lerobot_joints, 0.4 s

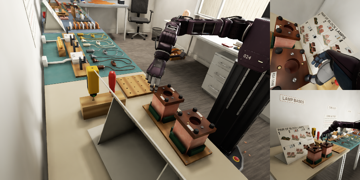R joints 84 42 -86 80 80 -53 10, 617 -147 149, 0 0 -100, 86 50 1, 30, tips 12 17 104, 20 60 106, 5 60 106, -8 33 55, -18 33 50. Torso joints 621. Base. Camera 1048 235 519, -53 -63 -57, -81 58 10
{"j1.pos": 84.3, "j2.pos": 41.6, "j3.pos": -86.0, "j4.pos": 79.9, "j5.pos": 79.9, "j6.pos": -52.8, "j7.pos": 10.1, "grip.pos": 37, "thumb_x.pos": 12.0, "thumb_y.pos": 17.5, "thumb_z.pos": 104.1, "index_x.pos": 20.3, "index_y.pos": 59.9, "index_z.pos": 105.8, "middle_x.pos": 5.1, "middle_y.pos": 60.2, "middle_z.pos": 105.6, "ring_x.pos": -8.4, "ring_y.pos": 33.5, "ring_z.pos": 55.0, "little_x.pos": -18.0, "little_y.pos": 32.9, "little_z.pos": 50.2, "t1.pos": 620.9, "forward.pos": 0.0, "left.pos": 0.0, "turn_left.pos": 0.0}

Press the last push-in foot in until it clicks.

{"j1.pos": 83.4, "j2.pos": 41.6, "j3.pos": -86.3, "j4.pos": 79.5, "j5.pos": 79.6, "j6.pos": -51.7, "j7.pos": 9.8, "grip.pos": 50, "thumb_x.pos": 13.2, "thumb_y.pos": 10.5, "thumb_z.pos": 105.4, "index_x.pos": 20.3, "index_y.pos": 69.9, "index_z.pos": 105.8, "middle_x.pos": 5.1, "middle_y.pos": 70.2, "middle_z.pos": 105.6, "ring_x.pos": -8.4, "ring_y.pos": 33.5, "ring_z.pos": 54.3, "little_x.pos": -17.3, "little_y.pos": 33.0, "little_z.pos": 49.4, "t1.pos": 619.8, "forward.pos": 0.1, "left.pos": 0.1, "turn_left.pos": 0.0}
